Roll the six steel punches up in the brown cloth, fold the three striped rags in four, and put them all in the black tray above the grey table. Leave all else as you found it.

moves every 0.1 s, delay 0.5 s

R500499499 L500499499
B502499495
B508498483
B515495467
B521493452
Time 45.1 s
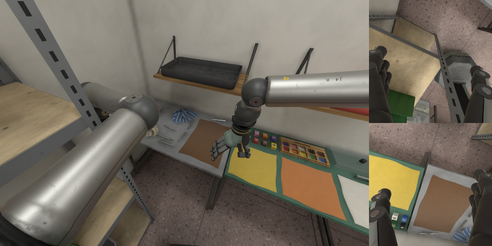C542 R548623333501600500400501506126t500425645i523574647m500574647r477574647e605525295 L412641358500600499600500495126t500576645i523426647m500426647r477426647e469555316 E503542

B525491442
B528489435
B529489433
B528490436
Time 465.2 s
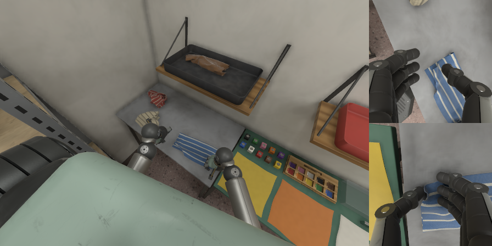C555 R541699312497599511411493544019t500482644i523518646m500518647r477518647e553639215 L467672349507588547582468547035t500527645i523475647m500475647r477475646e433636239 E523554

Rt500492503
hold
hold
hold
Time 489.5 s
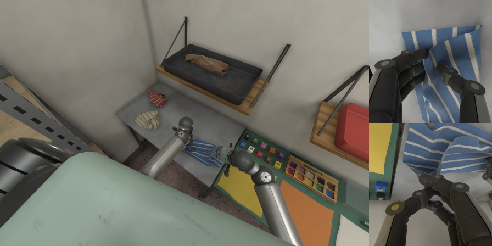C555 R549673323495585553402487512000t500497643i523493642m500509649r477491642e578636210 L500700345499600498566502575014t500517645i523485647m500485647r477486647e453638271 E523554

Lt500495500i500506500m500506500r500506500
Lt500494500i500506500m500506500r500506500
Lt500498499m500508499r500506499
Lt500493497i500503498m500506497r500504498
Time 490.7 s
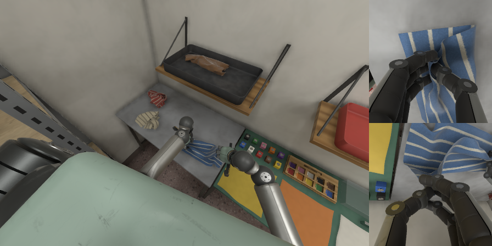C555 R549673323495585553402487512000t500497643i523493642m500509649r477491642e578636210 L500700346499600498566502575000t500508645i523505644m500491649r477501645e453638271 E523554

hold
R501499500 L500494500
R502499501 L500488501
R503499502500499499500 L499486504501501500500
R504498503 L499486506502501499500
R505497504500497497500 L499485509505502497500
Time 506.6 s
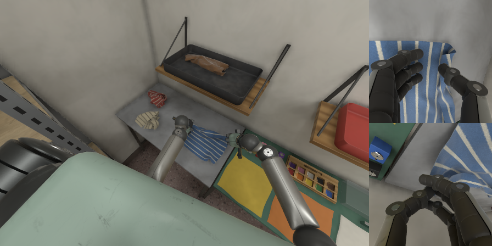C555 R569681349499583556401507488000t500497643i523493642m500509649r477491642e590629231 L505694375518588544558454567024t500521645i523480646m500480646r477480647e462637265 E523554

L499500499
Lr500499500
L500500499499500500500t500502500i500498500m500498500r500497500
L501501502495500502500t500506500i500494500m500494500r500492500
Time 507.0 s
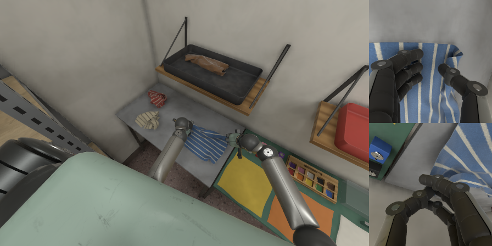C555 R569681349499583556401507488000t500497643i523493642m500509649r477491642e590629231 L505698375518588544558454567024t500521645i523480646m500480646r477481647e463637265 E523554

L502501504490500504500t500509500i500491500m500491500r500487500
L502501504490500504500t500511500i500489500m500489500r500482500
L501500503493500503500t500512500i500488500m500489500r500478500
L500500502496500502500t500513500i500488500m500488500r500475500
L500501501496500502500t500513500i500488500m500486500r500473499
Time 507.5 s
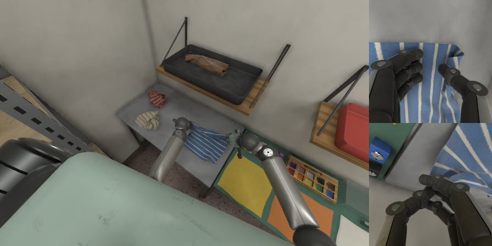C555 R569681349499583556401507488000t500497643i523493642m500509649r477491642e590629231 L506698376517589542558457569027t500523645i523478646m500478646r477480646e464636268 E523554

L501502501497500502500t500513500i500488500m500487500r500471498
L501502501497500502500t500513500i500488500m500488500r500472498
L501503501497500501500t500513500i500488500m500486500r500473497
L500504501498500501500t500513500i500488500m500484500r500474497
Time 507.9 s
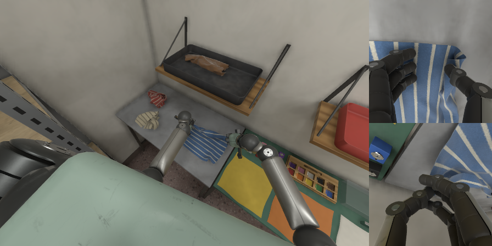C555 R569681349499583556401507488000t500497643i523493642m500509649r477491642e590629231 L506698377513594531560467573051t500535645i523465646m500466646r477466645e465634276 E523554

L500504500498500501500t500514500i500488500r500475497
L500504500t500513500i500488500m500486500r500477497
L500504501499500501500t500511500i500488500m500485499r500480496
L500505501t500513500i500491500m500484499r500483496
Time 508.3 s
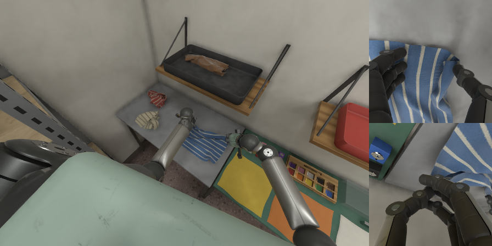C555 R569681349499583556401507488000t500497643i523493642m500509649r477491642e590629231 L508697379511596526561473575080t500549645i523451647m500451646r477446644e467633282 E523554

L500505501500500500500t500509500i500492500m500484497r500494500
L500505500499500500500i500494500m500488498r500509506
L500505501499500500500t500505499m500493498r500514507
L500504501499500500500i500498500r500513506
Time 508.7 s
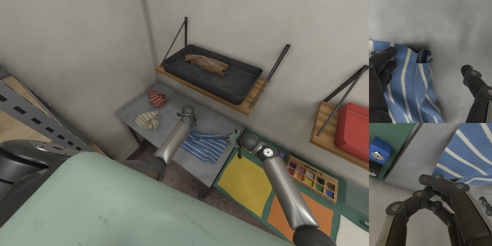C555 R569681349499583556401507488000t500497643i523493642m500509649r477491642e590629231 L509697380509597522561477576110t500563645i523437647m500435646r477420641e468631286 E523554

L501503502499500499500i500499500m500500501r500511505
L501503502499500499500t500501500m500502501r500511504
L502503502499500500500m500504501r500511504
L502503502499500500500m500505501r500511504
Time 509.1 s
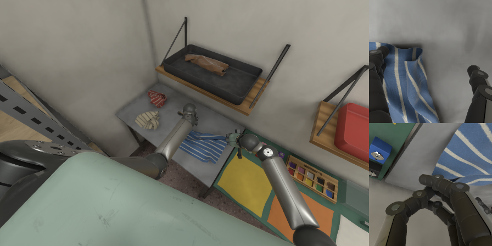C555 R569681349499583556401507488000t500497643i523493642m500509649r477491642e590629231 L509698381507598519562481576126t500572645i523427647m500420644r477418643e469629289 E523554

L502502502500500500500i500502500m500505501r500509503
L502502503500500500500m500504501r500509503
L501502502499500500500i500501500m500503501r500508503
L501502502
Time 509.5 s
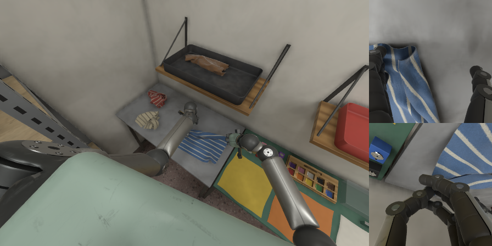C555 R569681349499583556401507488000t500497643i523493642m500509649r477491642e590629231 L510698382506599515562485577126t500575645i523426646m500421645r477424645e471627292 E523554

L502501502500500500500
L502502502500500500500
L502502503500500500500r500505502
L501501503500500500500r500504502
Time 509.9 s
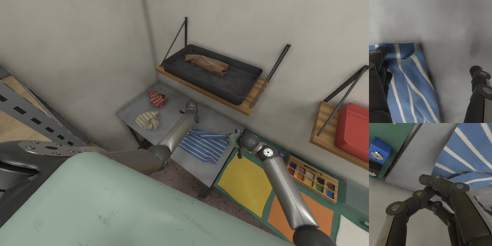C555 R569681349499583556401507488000t500497643i523493642m500509649r477491642e590629231 L511699383505599511562488577126t500575645i523428646m500426646r477428647e472625296 E523554

L501501502500500500500r500503501
L502501502500500500500
L502501502499500500500r500502501
L502501502r500502501
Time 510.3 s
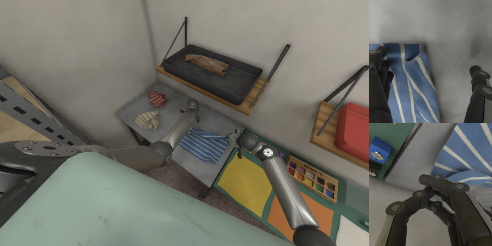C555 R569681349499583556401507488000t500497643i523493642m500509649r477491642e590629231 L512699384504599509563490577126t500575645i523427646m500427647r477430647e474623299 E523554

L502501502500500500500r500501501
L501501502r500501500
L502501502500500500500
L501501501
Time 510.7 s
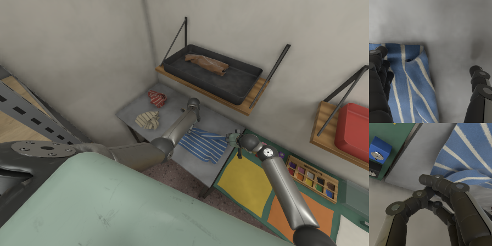C555 R569681349499583556401507488000t500497643i523493642m500509649r477491642e590629231 L513699385503600507563493578126t500575645i523427646m500427647r477429648e475620302 E523554

L501501501500499500500
L500500500
hold
Lr500502501
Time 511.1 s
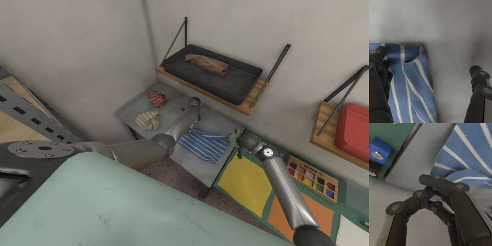C555 R569681349499583556401507488000t500497643i523493642m500509649r477491642e590629231 L514700386502600506563494578126t500575645i523427646m500427647r477427647e476618304 E523554

hold
hold
R504503506500502502500
R510506512499505504500 Lr500501500
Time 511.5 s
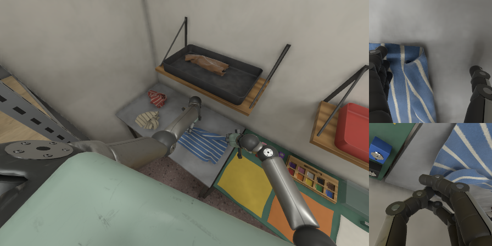C555 R569681349499583556401507488000t500497643i523493642m500509649r477491642e590629231 L514700387502600505562495578126t500575645i523427646m500427647r477428647e477617305 E523554

R512507515499506505500
R511507515499507506500
R511508514499507505500
R510508513499506505500
R509508511499506505500
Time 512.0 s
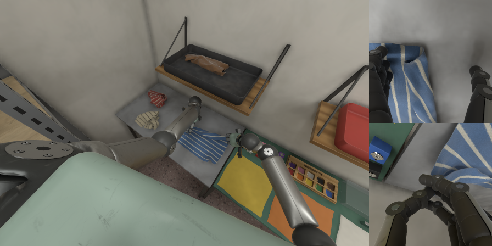C555 R571683352498583555400504491000t500497643i523493642m500509649r477491642e589629233 L514700387502600505562495578126t500575645i523427646m500427647r477428647e477617306 E523554

R507509509499506504500 Lr500500501
R507509509499506504500
R507509508498506504500
R507509508498506504500 Lr500501500
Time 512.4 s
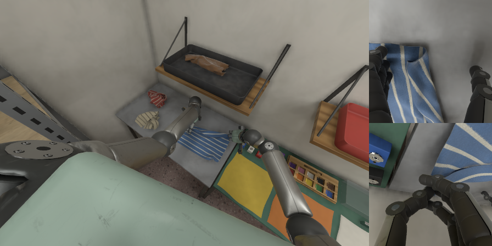C555 R576686358497584554400495501000t500497643i523493642m500509649r477491642e587628240 L514700387502600505562495578126t500575645i523427646m500427647r477428647e477617305 E523554

R506509507499506504500
R504505504
R501500501500501501500
hold
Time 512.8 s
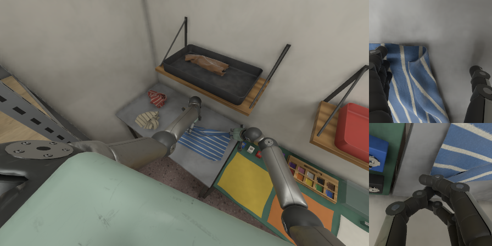C555 R580691363496585552401489511000t500497643i523493642m500509649r477491642e585626245 L514700387502600505562495578126t500575645i523427646m500427647r477427647e477617305 E523554

hold
hold
hold
R499500498 L498492498t500497500i500504500m500503500r500503500
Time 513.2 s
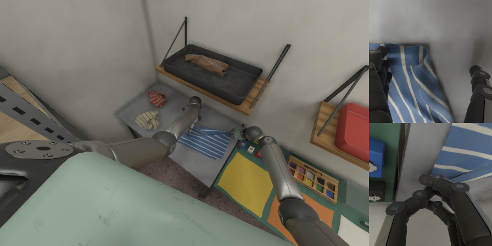C555 R581694365495586551402485516000t500497643i523493642m500509649r477491642e584625248 L514700387502600505562495578126t500575645i523427646m500427647r477427647e477617305 E523554

R498499497 L497484497502500499500t500493500i500507500m500507500r500507500
R497499496 L497480497t500490500i500510500m500509500r500509500
R496498496e496502500 L497481496t500489500i500510500m500510500r500510500
R496499497e495502500 L496482497t500491500i500511500m500510500r500510500
R496499498 L494484498499499501500t500492500i500511500m500511500r500511500
R497499498 L493490500t500494500i500512500m500511500r500511500
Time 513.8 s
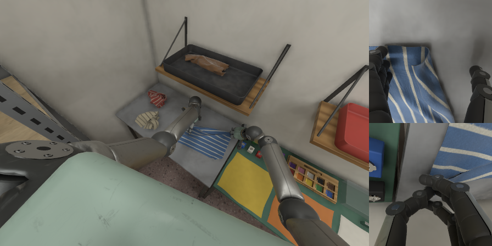C555 R581694365495586551402485516000t500497643i523493642m500509649r477491642e583625248 L514698386502600505562494578126t500573645i523429647m500429647r477429647e476619303 E523554

R497499497 L494496500t500494500i500512500m500511500r500511500
L494500498499499500500t500494499i500512500m500511499r500511499
L494500498t500493499i500512500m500511500r500511500
R500499499 L493500498500499501500t500492499i500512500m500511500r500511500
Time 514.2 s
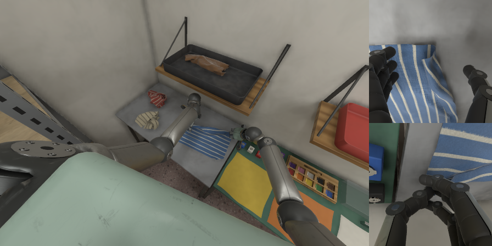C555 R580694364495586551402485516000t500497643i523493642m500509649r477491642e582626247 L512690385503600507562493578103t500561645i523442647m500441647r477441647e473621301 E523554

L493499499500498501500t500491500i500512500m500511500r500512500
L493499499t500490500i500512500m500512500r500512500
L494500498499499500500t500489500i500512500m500512500r500512500
L494500498499499500500t500490500i500512500m500512500r500512500
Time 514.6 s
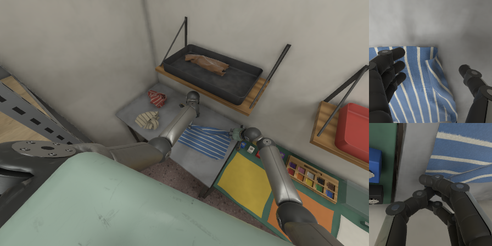C555 R579694363495586551402485516000t500497643i523493642m500509649r477491642e582627246 L510689385502600505561495579083t500555645i523456647m500454647r477455646e472622301 E523554

L494499499t500490500i500512500m500512500r500512500
L494499498500499500500t500489500i500511500m500512500r500512500
L494499498t500488500i500505500m500507500r500505500
L494499499499499501500t500488500i500504500m500505500r500505500
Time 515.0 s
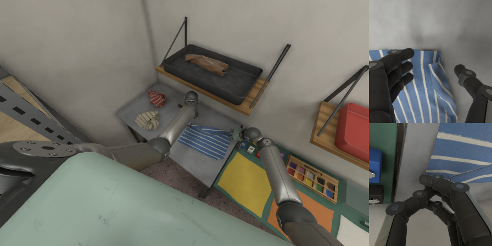C555 R579694363495586551402485516000t500497643i523493642m500509649r477491642e582627246 L507689385501600505559495580061t500546645i523470647m500467647r477468647e471622301 E523554

L494500498499498501500t500488500m500504500r500504500
L495499498t500488500i500502500
L497499497t500498499i500502499
L498499496t500493497i500505498m500506498r500505498
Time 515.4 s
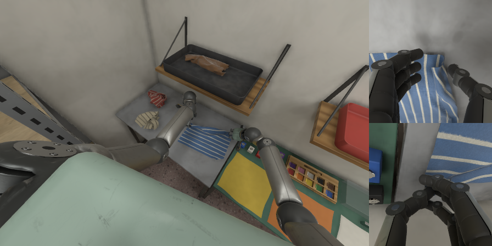C555 R579694363495586551402485516000t500497643i523493642m500509649r477491642e582627246 L505689384501600504558496581036t500534645i523483647m500481647r477481647e469623300 E523554

L498499496t500498500i500501500m500501500r500501500
L497499497t500496501i500499501
L497499497i500498501r500498501
L498499496t500500501r500499500
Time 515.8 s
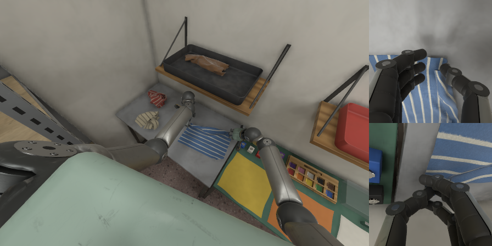C555 R579694363495586551402485516000t500497643i523493642m500509649r477491642e582627246 L503689384500600503557497582019t500521645i523485647m500485647r477485647e468624300 E523554

L498499496t500493498i500504499m500503499r500503499
L498499496t500498500i500499500m500499500r500499500
L498499497i500499500r500499500
L498500497
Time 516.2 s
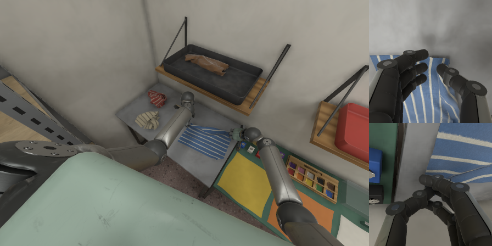C555 R579694363495586551402485516000t500497643i523493642m500509649r477491642e582627246 L502689383500600503557497582014t500519645i523487647m500487647r477487647e467625299 E523554

L497500496
L497499496
L498499497
L498502497
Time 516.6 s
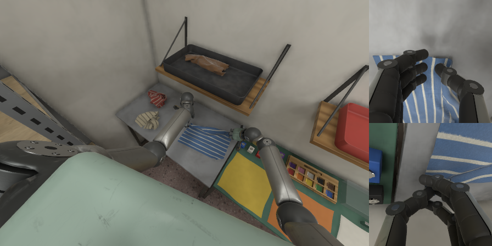C555 R579694363495586551402485516000t500497643i523493642m500509649r477491642e582627246 L501689382500600503557497582010t500515644i523487646m500487646r477487646e467625298 E523554

L498505496
L498507496
L498507496e498502497
L498506496
